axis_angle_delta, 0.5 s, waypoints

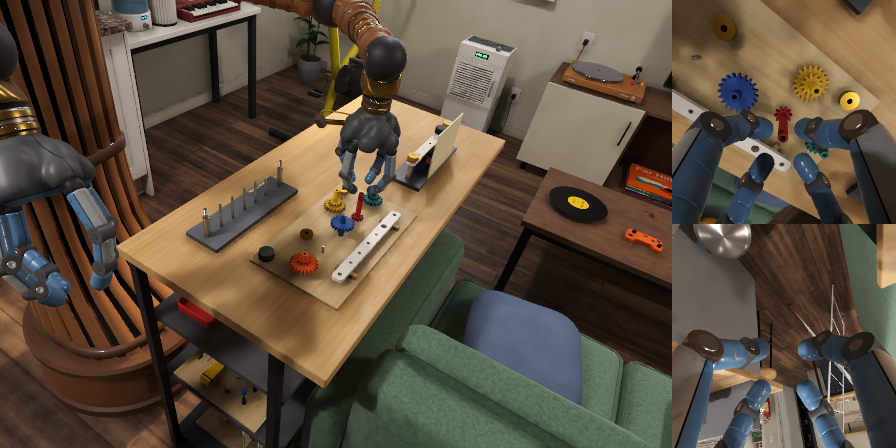R 612 -437 248, 54 -19 -82, 84 23 49, 49, tips 0 -35 179, 34 0 179, 0 34 179, -34 0 179. L 740 164 116, 0 0 -100, -97 22 0, 38, tips 0 29 179, 29 0 179, 0 -29 179, -29 0 179. Camera 1039 -658 703, -30 71 -64, 88 47 11

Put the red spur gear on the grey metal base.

right position: -0.1 0.0 0.0; gripper: 4.9; thumb: 0.0 0.0 0.0; index: 0.1 0.0 0.0; middle: 0.0 0.0 0.0; ring: 0.0 0.0 0.0
left position: 0.4 0.0 -2.0; rotation: 0.30 -0.63 -0.71 0.2; gripper: 2.9; thumb: 0.0 -0.5 0.0; index: -0.5 0.0 0.0; middle: 0.0 0.5 0.0; ring: 0.5 0.0 0.0
